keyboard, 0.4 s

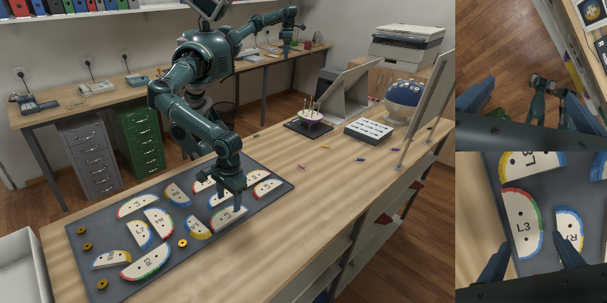R -7 579 584, -1 100 0, -66 -1 75, 66. L 321 358 1525, 0 100 0, -12 0 -99, 110. Base. Camera 642, -1 56 83, 100 2 0

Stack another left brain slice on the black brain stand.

R> a9 f10 s14 e2
